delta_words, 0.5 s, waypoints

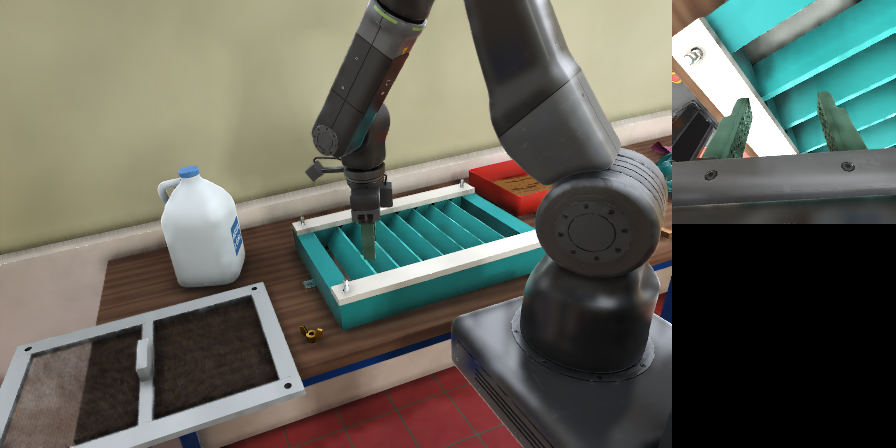R 23 420 741, 0 100 0, 9 0 100, 55. Base. Camera 533, -4 45 89, 100 9 0

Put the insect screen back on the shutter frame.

R left 202 down 1 near 30 cw 30 close 13 B500500500
